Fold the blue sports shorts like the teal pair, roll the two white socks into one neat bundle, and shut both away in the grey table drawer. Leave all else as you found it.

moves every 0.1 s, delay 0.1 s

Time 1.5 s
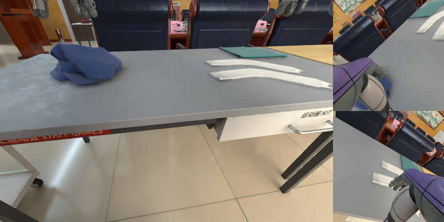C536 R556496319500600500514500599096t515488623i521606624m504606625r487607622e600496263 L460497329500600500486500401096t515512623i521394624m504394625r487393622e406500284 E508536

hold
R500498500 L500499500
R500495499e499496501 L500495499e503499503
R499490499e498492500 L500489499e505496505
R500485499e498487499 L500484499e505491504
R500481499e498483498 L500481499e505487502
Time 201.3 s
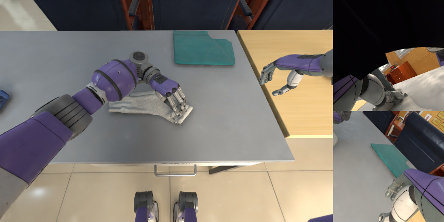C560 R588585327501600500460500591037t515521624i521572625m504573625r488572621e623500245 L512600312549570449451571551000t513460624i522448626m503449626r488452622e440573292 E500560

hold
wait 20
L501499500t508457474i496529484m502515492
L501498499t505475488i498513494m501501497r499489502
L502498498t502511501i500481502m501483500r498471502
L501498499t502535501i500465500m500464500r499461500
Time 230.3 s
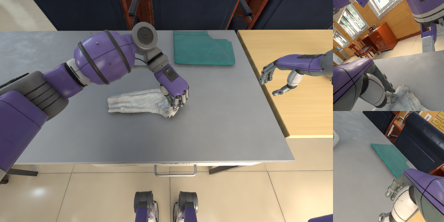C560 R588585327501600500460500591037t515521624i521572625m504573625r488572621e623501245 L510598316514598487427519566000t515463625i522449626m503451626r487453622e430560298 E500560

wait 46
L498498501499499498500
L497497502498497497500
L494496504496495495500
L493494504495494494500
L492495505494493493500
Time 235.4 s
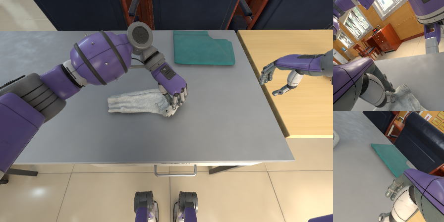C560 R588585327501600500460500591037t515521624i521572625m504573625r488572621e623501245 L508596318521596483425527560000t515462625i522449626m503451626r487453622e427561295 E500560

L491496505494493493500
L491498505495493493500
L491500506496492493500i495530483
L491501506496492493500
L490501506496492493500
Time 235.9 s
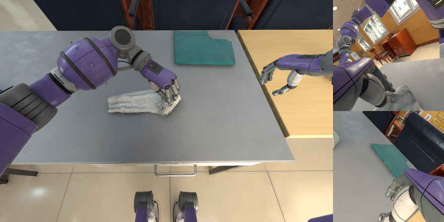C560 R588585327501600500460500591037t515521624i521572625m504573625r488572621e623501245 L504595320535591479422541547000t515462625i522449626m503451626r487453622e421565290 E500560

L490502505496492493500
L490502505496492493500
L490502505497491493500
L490503506498491493500
L490506505498491494500
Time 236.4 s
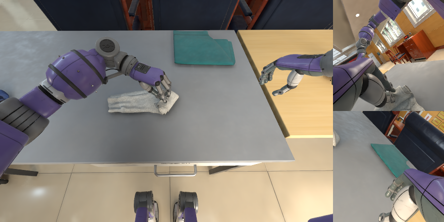C560 R588585327501600500460500591037t515521624i521572625m504573625r488572621e623501245 L499595323551584480422554531000t515462625i522449626m503451626r487453622e416569284 E500560

L490508505498491495500
L492507504499493495500e492503490
L495505503499495497500e495501494
hold
hold
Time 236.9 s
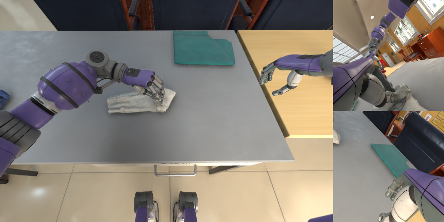C560 R588585327501600500460500591037t515521624i521572625m504573625r488572621e623501245 L496599326559579484424561520000t515462625i522449626m503451626r487453622e413572279 E500560

L500500500
hold
Lt507455474i495529484
L499500500502500506500t504469485i497517492m502505495r499492501
L498500501503500512500t501500498i499493500m500483501r499482502
L498500501504500516500t500522500i500476500m500474500r499471500
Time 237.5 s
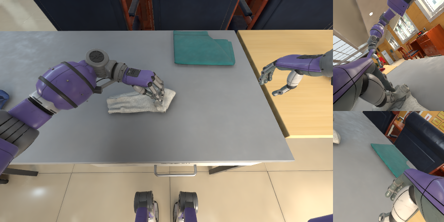C560 R588585327501600500460500591037t515521624i521572625m504573625r488572621e623501245 L495599326552584486418554521000t515460624i522446626m504446626r486445623e411569280 E500560

L499500500504500518500t500528500i499476499m501477499r501480499
L499500500505500518500t500526500i499477498m501483498r502490498
L497500501505500517500t500510500i499491499m501493499r501493499
L496500501504500516500t500501500m500497500
L497500501503500513500r500496500
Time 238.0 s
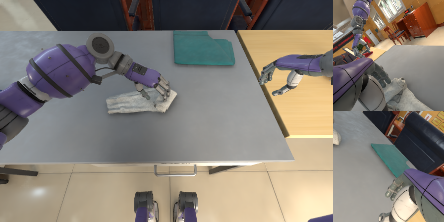C560 R588585327501600500460500591037t515521624i521572625m504573625r488572621e623501245 L492600327520598495405520525052t515487624i521420625m504420625r487421621e410561285 E500560

L497500501503500511500i500501500
L497500500502500510500e500488508
L497500500502500510500
L497500501503500510500
L498500501503500509500
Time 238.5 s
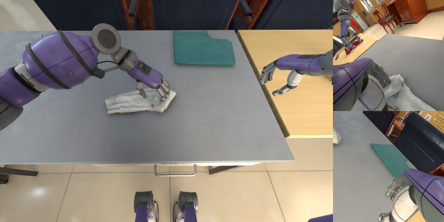C560 R588585327501600500460500591037t515521624i521572625m504573625r488572621e623501245 L490599327502600500403502525051t515486624i521420625m504420625r488420622e411555289 E500560

L498499501502500507500
L498496500501500505500
L498493499m500501500
L499488500500500501500
L500483500500500502500
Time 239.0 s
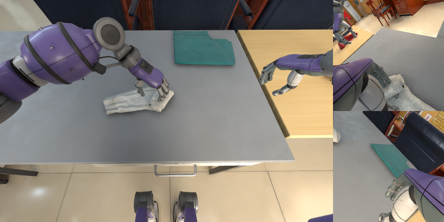C560 R588585327501600500460500591037t515521624i521572625m504573625r488572621e623501245 L489596327494600502403494525050t515486624i521421625m504421625r488420622e411553291 E500560

L503481500501501504500
L506482500501502505500
L509484500501502505500
L510485501501502505500
L509489501501501504500
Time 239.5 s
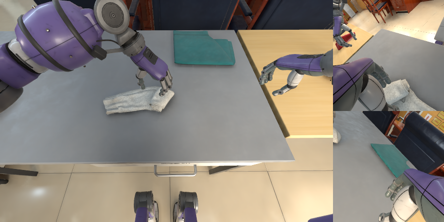C560 R588585327501600500460500591037t515521624i521572625m504573625r488572621e623501245 L492587328486599504405485527050t515486624i521421625m504421625r488420622e416547296 E500560

L507493501501501503500
hold
L501499500
hold
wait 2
L503502498500501500500t500495500i500505500m500505500r500505500
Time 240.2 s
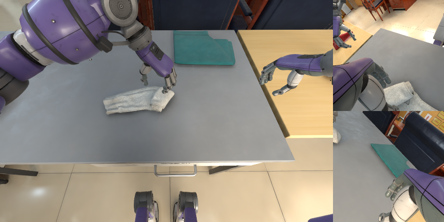C560 R588585327501600500460500591037t515521624i521572625m504573625r488572621e623501245 L494585328483598505406482528050t515486624i521421625m504421625r488420622e418546298 E500560

L507504497500503500500
L511508496500506500500t500499500i500501500m500501500
L513512494500507500500t500491499i500504499m500502499
L513514494500508501500t500499500i500501500m500501500
L511515495501508501500t500495500i500503500m500503500
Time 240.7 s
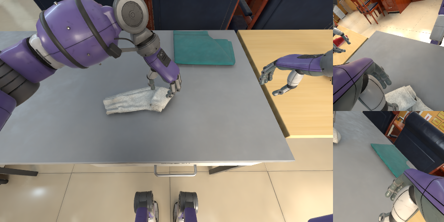C560 R588585327501600500460500591037t515521624i521572625m504573625r488572621e623501245 L500591325483598507410481540038t515479624i521426625m504426625r488425622e423548300 E500560

L509517496501508501500t500503500i500499500m500500501
L507519497500507500500t500502500i500499500m500499500
L505520497500506500500
L502519498500504500500e503505499
L501514499500503500500
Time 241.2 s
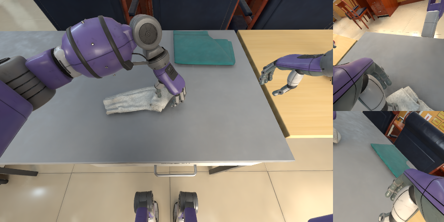C560 R588585327501600500460500591037t515521624i521572625m504573625r488572621e623501245 L503600324483598509415481549040t515480624i521425625m504425625r488425622e427553300 E500560

L501510500
L500506500
hold
L500501500
hold
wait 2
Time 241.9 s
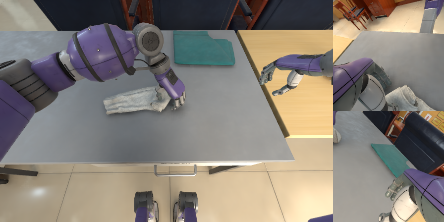C560 R588585327501600500460500591037t515521624i521572625m504573625r488572621e623501245 L503603324483598510415481550041t515481624i521425625m504425625r488425622e428554300 E500560

L499501500501500501500t500497500i500502500m500503500r500503500
L498501501t500495500i500504500m500505500r500505500
L497501502501500501500m500505500r500505500
L497501502500500501500t500496500i500504500m500505500r500505500
L497501502500500502500t500496500i500504500m500505500r500505500
L497501502m500505500r500505500
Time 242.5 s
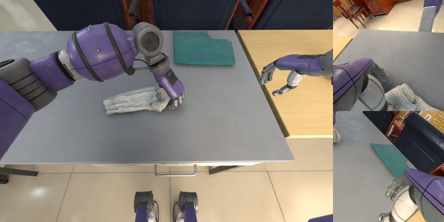C560 R588585327501600500460500591037t515521624i521572625m504573625r488572621e623501245 L502603324481598511416478549031t515477624i521430625m504432625r488432622e428553300 E500560

L497500502499500498500t500497500i500504500m500505500r500505500
L496499502498500495500t500497500i500504500m500505500r500505500
L495499503495500491500t500497500i500504500m500505500r500505500
L495499503493500488500t500497501i500504501m500505500r500505500
L494499504492500487500t500497501i500504501m500505500r500505500
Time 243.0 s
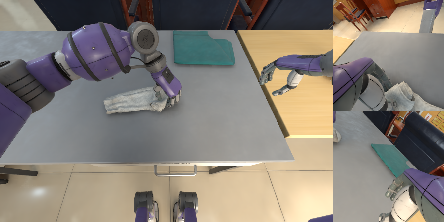C560 R588585327501600500460500591037t515521624i521572625m504573625r488572621e623501245 L500602325492600505414490551018t515471624i521437625m504440626r488440622e424555298 E500560

L495499504493500488500t500496500i500505500m500506500r500505500
L495500503494500490500t500495500i500507500m500506500r500505500
L496501502496500492500t500495500i500507499m500506499r500505500
L498500502t500495500i500507499m500507499r500506500
L500501501500499500500t500494500i500508499m500507499r500506500
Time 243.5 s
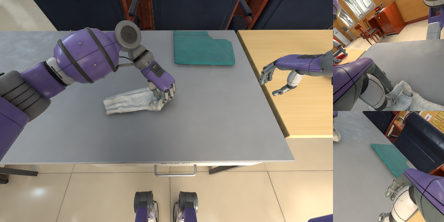C560 R588585327501600500460500591037t515521624i521572625m504573625r488572621e623501245 L498601326508600496414508551007t515466625i521444626m504446626r487447622e422558295 E500560

L500501500t500493499m500507499r500505500
L500501500500500501500t500498499i500508498
Lt501487496i499508497m500506497
Lt503469488i498517493m501510494
Lt506454476i497524487m502514491
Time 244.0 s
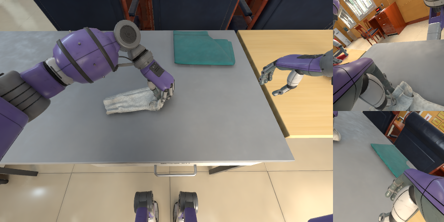C560 R588585327501600500460500591037t515521624i521572625m504573625r488572621e623501245 L499601326506600496414507551003t515467625i521448626m503449627r487452622e422558295 E500560

Lt507452472i497528485m502516490
hold
Lt507453472
L500500500
L499499500499499499500
L497498501498497497500
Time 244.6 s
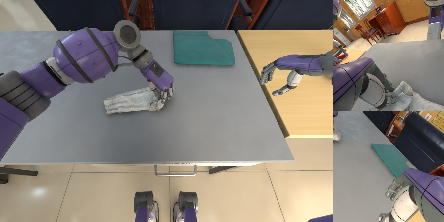C560 R588585327501600500460500591037t515521624i521572625m504573625r488572621e623501245 L498601326506600496414508550001t515464625i522447626m503449627r487452622e422558295 E500560

L496496501498496496500
L496494501498495495500
L496494501498495495500
L496495501498496496500
L497496500498497497500
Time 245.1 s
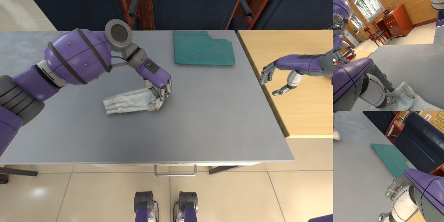C560 R588585327501600500460500591037t515521624i521572625m504573625r488572621e623501245 L497598327514599493411516543001t515464625i522447626m503449627r487452622e418559292 E500560

L499497500498498497500
hold
hold
hold
L499499500500499499500
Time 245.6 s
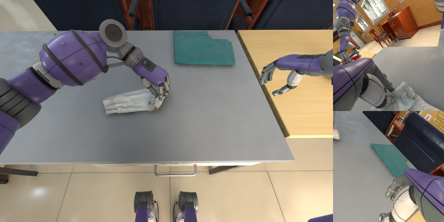C560 R588585327501600500460500591037t515521624i521572625m504573625r488572621e623501245 L496597326518598492411520541001t515464625i522447626m503448627r487452622e417559291 E500560

L498499500499498496500
L496499500498496493500
L495498500497495492500
L495498501496495491500e491504491
L495499501496495491500
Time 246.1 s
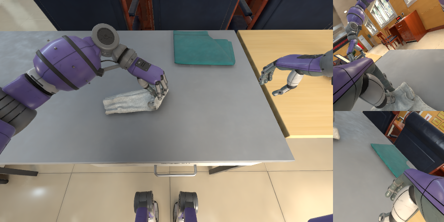C560 R588585327501600500460500591037t515521624i521572625m504573625r488572621e623501245 L495596327530595489411532533001t515463625i522447626m503448627r487452622e413561288 E500560

L495499501497495490500
L494500500497494490500
L493500500497493491500
L493501500498493492500
L493501500499492493500
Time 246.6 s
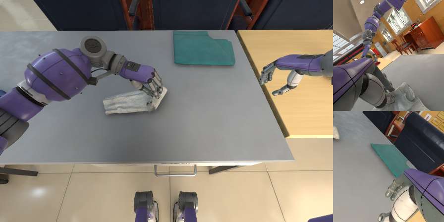C560 R588585327501600500460500591037t515521624i521572625m504573625r488572621e623501245 L492596327547588489415548521000t515463625i522447626m503448627r487452622e408566281 E500560

L493501500499492492500
L493501500498492492500
L493501500498493492500
L494501500499494494500
L496501500499496496500
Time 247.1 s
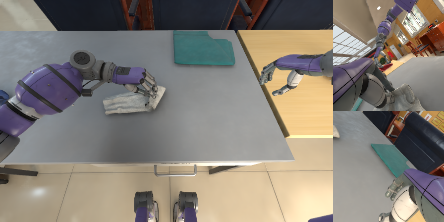C560 R588585327501600500460500591037t515521624i521572625m504573625r488572621e623501245 L489596327560580494420560508000t514463625i522447626m503448627r487452622e404569272 E500560

L498501500500498498500
hold
hold
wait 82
L499501500500499499500
L498503500500498498500
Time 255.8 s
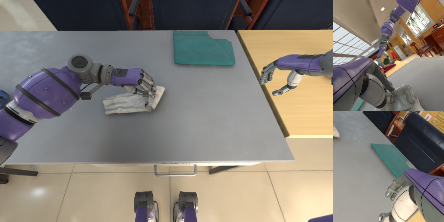C560 R588585327501600500460500591037t515521624i521572625m504573625r488572621e623501245 L488596327562579495422562506000t514463624i522447626m503448627r487452622e404570271 E500560

L496504500500496496500
L494504500499494495500
L493503500500494496500
L492502500500495498500
L492501500500496498500
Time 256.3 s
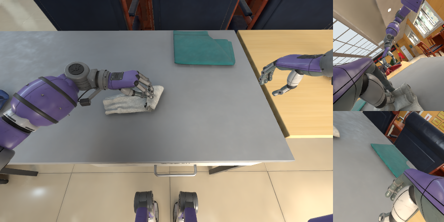C560 R588585327501600500460500591037t515521624i521572625m504573625r488572621e623501245 L485598327567574501426567499000t514463624i522447626m503448627r487452622e401572266 E500560

L492500499500496498500e492497492
L492500499500495499500
L492500500500495500500
L493501499500496500500
L493501499500497500500
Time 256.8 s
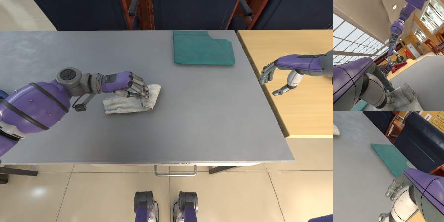C560 R588585327501600500460500591037t515521624i521572625m504573625r488572621e623501245 L481597327568573506427568493000t514462624i522447626m503448627r487452622e397571261 E500560

L494501500500497500500
L496501499
hold
hold
hold
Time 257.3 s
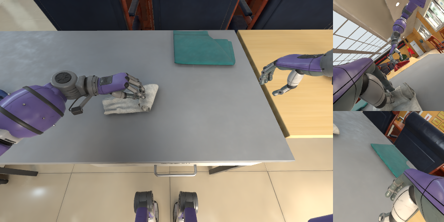C560 R588585327501600500460500591037t515521624i521572625m504573625r488572621e623501245 L479598327567573509427568491000t514462624i522447626m503448627r487452622e396570259 E500560

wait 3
L499500500500499500500
L497501500500498500500
L495501499500497500500
L494502499500497501500
L494502499500497501500
L495502499500497501500
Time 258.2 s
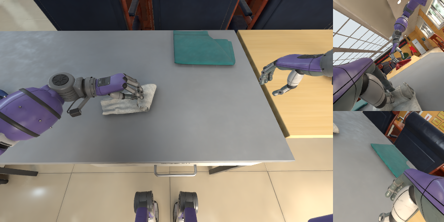C560 R588585327501600500460500591037t515521624i521572625m504573625r488572621e623501245 L477598327566574512427567488000t514462624i522447626m503448627r487452622e394570256 E500560

L496502499
L496502499500499500500
L498501500499499500500
hold
hold
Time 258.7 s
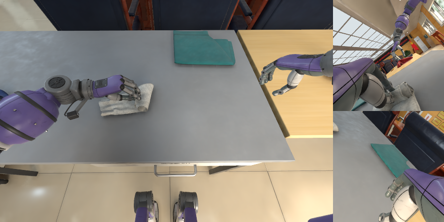C560 R588585327501600500460500591037t515521624i521572625m504573625r488572621e623501245 L475599326566574513427567485000t514462624i522447626m503448627r487452622e393569255 E500560

hold
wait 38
L500500499499500506500t507459477i497526486m502515491r500498500
L499500499498500513500t504481491i499506496m501500496r499488501
L499499500497500516500t502511500i499484499m501484499r499476502
L499499500496500516500t502525501i499476500m501472500r499471499
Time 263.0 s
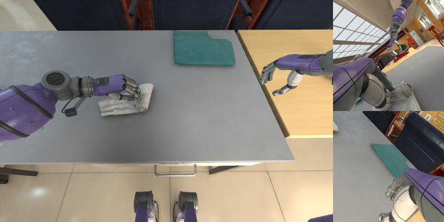C560 R588585327501600500460500591037t515521624i521572625m504573625r488572621e623501245 L474599326553584511418555483004t514461623i521443626m503442626r486441623e391564258 E500560

L499499500496500517500t501528501i499475499m501476499r501479499
L499499500497500517500t500517500i500485499m500487499r501490498e497480515
L499499499497500516500t500505499i500496499m500498499
L499499499497500515500
L499499500497500514500t500499500
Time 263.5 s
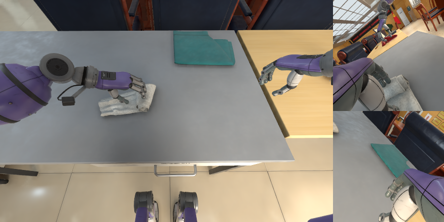C560 R588585327501600500460500591037t515521624i521572625m504573625r488572621e623501245 L473600326525597505405526481052t515487624i521420625m504420625r487420622e390555265 E500560

L498499500497500513500
L498498500497500512500
L499498500498500511500
L500496500499501508500
L500493500499501506500
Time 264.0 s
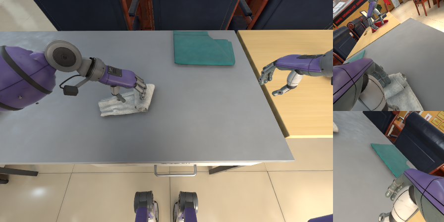C560 R588585327501600500460500591037t515521624i521572625m504573625r488572621e623501245 L471598326503600501402503481051t515486624i521420625m504420625r487420621e392552272 E500560

L501488500498502506500
L502484500498503508500
L503482501499505508500
L504482502499507507500
L506483503499508507500
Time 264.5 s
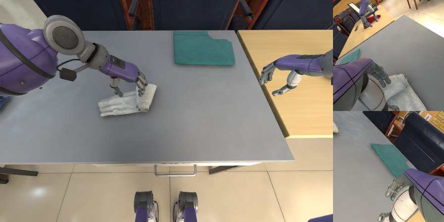C560 R588585327501600500460500591037t515521624i521572625m504573625r488572621e623501245 L472590326491600499401491488051t515486624i521420625m504420625r487420621e397549279 E500560

L507485504499507506500
L506488504499506505500
L505492504500504504500
L503496502
hold
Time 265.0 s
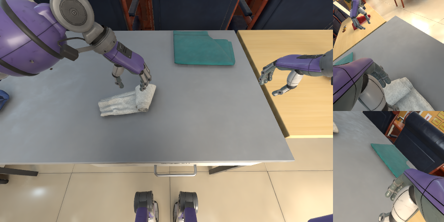C560 R588585327501600500460500591037t515521624i521572625m504573625r488572621e623501245 L474584328482598500402482497051t515486624i521420625m504420625r487420621e402546286 E500560

hold
hold
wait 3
L503501500500501500500t500498500i500501500m500502500r500502500
L508502499500502501500t500497500m500501500r500503500
L514504499500504502500t501486498i500507499m500504499
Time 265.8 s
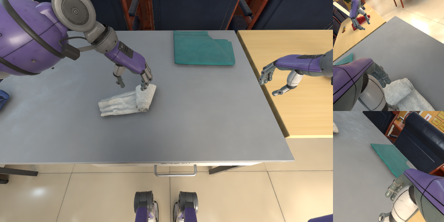C560 R588585327501600500460500591037t515521624i521572625m504573625r488572621e623501245 L476585328482598500402482499048t515484624i521421625m504422625r487422622e403546287 E500560

L518506499500505502500t500498500i500501500m500501500e513500512
L518508498500506502500t500490499i500506500m500505500
L517510498500506503500t499505501i500499501m500500501
L515512498500507503500
L512515499500507503500
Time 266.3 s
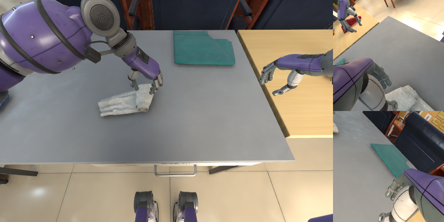C560 R588585327501600500460500591037t515521624i521572625m504573625r488572621e623501245 L486590327477597503403476511042t515481624i521424625m504424626r487423622e411548293 E500560

L509518499500506502500t500503500
L506518499500505501500
L504519499500503500500
L502519499500502500500
L500516500
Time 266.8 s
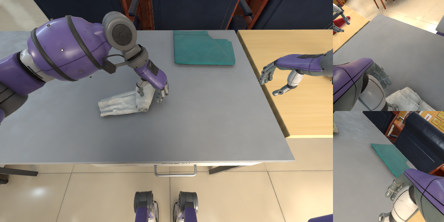C560 R588585327501600500460500591037t515521624i521572625m504573625r488572621e623501245 L488599326475597504405475518044t515483624i521424625m504424626r487423622e415552294 E500560

L500511500
hold
hold
hold
hold
L498501500501500501500t500495500i500505500m500506499r500505500
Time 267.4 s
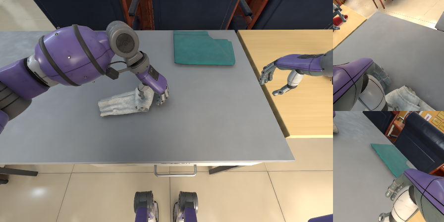C560 R588585327501600500460500591037t515521624i521572625m504573625r488572621e623501245 L488602326475597504405475518045t515483624i521424625m504424626r487423622e415553294 E500560

L497501501501500502500
L497501501t500495500i500505500m500506500r500505500
L498501500500500501500t500496500i500505500m500505500r500505500
L497501500500500502500t500496500i500505500m500505500r500505500
L497501501500500502500t500496500i500505500m500505500r500505500
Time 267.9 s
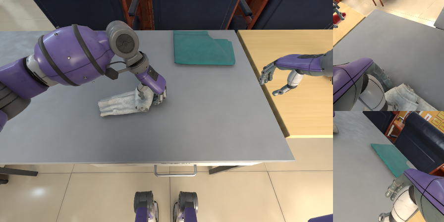C560 R588585327501600500460500591037t515521624i521572625m504573625r488572621e623501245 L486602327471596505406471518029t515477624i521433625m504433625r487432622e415553294 E500560

L497500501500500500500t500496500i500505500m500505500r500505500
L497500501500500497500t500496500i500505500m500505500r500505500
L496499500499500494500t500496500i500506500m500505500r500505500
L495499501498500492500t500495500i500506500m500505500r500505500
L495499501498500491500t500495500i500506500m500505500r500505500
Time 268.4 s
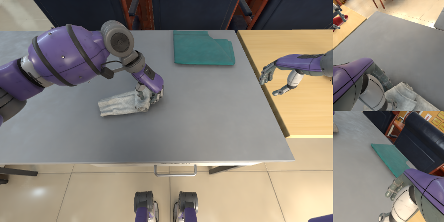C560 R588585327501600500460500591037t515521624i521572625m504573625r488572621e623501245 L485601327480598504404480518017t515472625i521440626m504440626r487440622e412553291 E500560

L495498501498500491500t500495500i500507500m500506500r500505500
L495499501498500491500t500494500i500508499m500506500r500505500
L495499501499500491500t501493500i500509499m500506500r500505500
L497499501499500493500t501492499i500509498m500507499r500505500
L498500501499500495500t501497499i500509498m500507499r500506500
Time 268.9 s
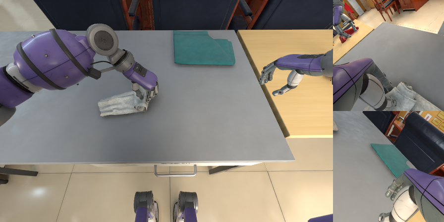C560 R588585327501600500460500591037t515521624i521572625m504573625r488572621e623501245 L483600327494600501402494518009t514469626i521445627m504446627r487447622e408555287 E500560

L499500500499500496500t501493498i500506498m500503498r500507500
L499500500499500497500t502476493i498515495m501507496
Lt505460482i497523489m501511493
L500501500500500499500t507451473i497530484m502514492
Lm502515492
